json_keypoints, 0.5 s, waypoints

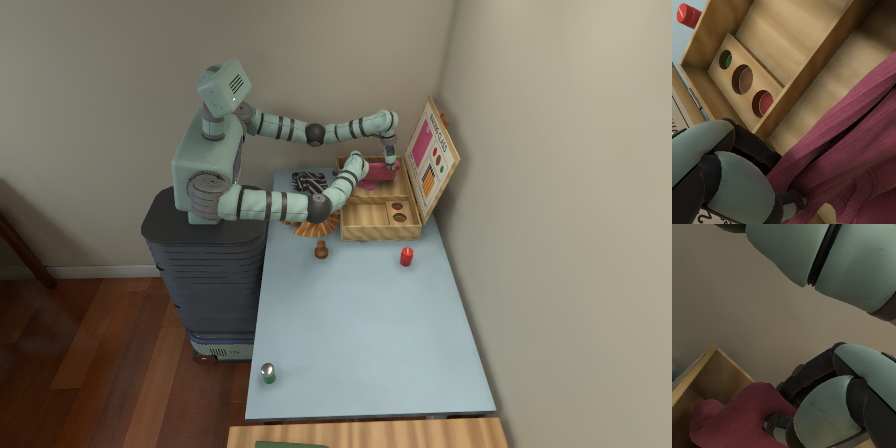R 538 214 125, 7 47 -88, 11 87 47, 2, tips 12 34 102, 18 48 104, 4 50 105. L 681 217 125, 18 49 -85, -17 87 47, 4, tips 14 -33 103, 17 -49 105, 4 -49 105. Base. Camera 416 -1069 1042, 3 72 -70, 100 -2 2
{"right": {"points": [530.0, 158.1, 230.6, 536.7, 204.4, 119.5, 539.1, 224.1, 130.1], "thumb": [12.5, 34.1, 102.4], "index": [17.6, 48.1, 104.4], "middle": [3.7, 50.3, 104.6]}, "left": {"points": [658.8, 158.3, 227.3, 678.9, 227.7, 130.8, 682.9, 207.2, 119.7], "thumb": [14.1, -33.1, 102.8], "index": [17.0, -49.4, 104.5], "middle": [3.9, -49.4, 104.6]}, "base": [0.0, 0.0, 0.000]}

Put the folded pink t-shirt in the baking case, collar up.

{"right": {"points": [533.3, 141.3, 202.9, 537.0, 176.2, 87.7, 539.0, 194.7, 95.1], "thumb": [14.1, 44.1, 98.4], "index": [17.0, 40.1, 101.1], "middle": [3.8, 47.1, 102.7]}, "left": {"points": [657.0, 139.4, 197.4, 679.3, 198.4, 94.8, 682.3, 180.2, 87.0], "thumb": [14.1, -43.9, 98.7], "index": [17.0, -40.8, 101.2], "middle": [4.0, -46.4, 103.1]}, "base": [0.0, 0.1, 0.000]}
